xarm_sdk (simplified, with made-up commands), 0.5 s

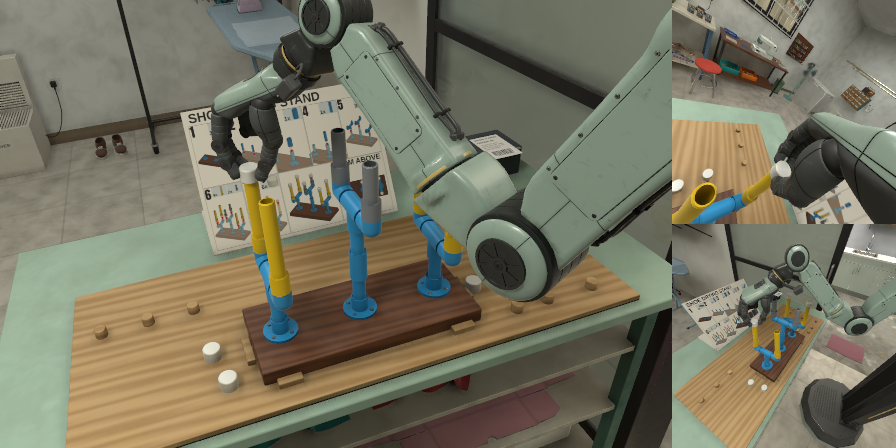R 637 220 315, 7 6 -100, 80 59 9, 18, tips 20 37 148, 31 74 150, 8 75 149, -13 50 72. Base. Camera -80 436 695, 75 -37 -55, -47 -88 -6
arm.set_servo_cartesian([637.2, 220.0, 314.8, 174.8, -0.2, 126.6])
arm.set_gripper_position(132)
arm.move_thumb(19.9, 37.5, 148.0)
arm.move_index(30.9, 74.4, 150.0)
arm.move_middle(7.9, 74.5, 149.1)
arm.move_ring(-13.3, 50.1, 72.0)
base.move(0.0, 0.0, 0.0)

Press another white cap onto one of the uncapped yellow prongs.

arm.set_servo_cartesian([636.8, 220.4, 297.7, 174.9, -0.2, 126.6])
arm.set_gripper_position(5)
arm.move_thumb(24.2, 74.0, 132.5)
arm.move_index(27.7, 54.1, 142.3)
arm.move_middle(6.9, 57.7, 141.6)
arm.move_ring(-13.3, 51.4, 68.3)
